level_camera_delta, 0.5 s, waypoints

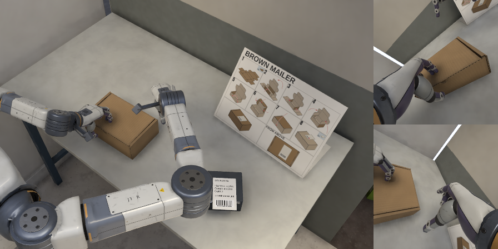R -92 1036 894, -5 98 20, -26 -21 94, 70, tips 15 -11 123, 16 104 124, 6 43 79, -10 40 66, -22 39 59. L -304 1133 879, 13 97 19, -55 23 -80, 59, tips 15 -10 124, 23 -83 125, 6 -85 126, -10 -40 66, -21 -39 60. Base. Camera 1219, 0 79 62, 100 0 0

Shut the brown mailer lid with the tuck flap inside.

R514503477507502501478t500516501i500486501m501501495r500500500l500500500 L499480499498502502488t500495500i500505500m500507500r500500500l500500500
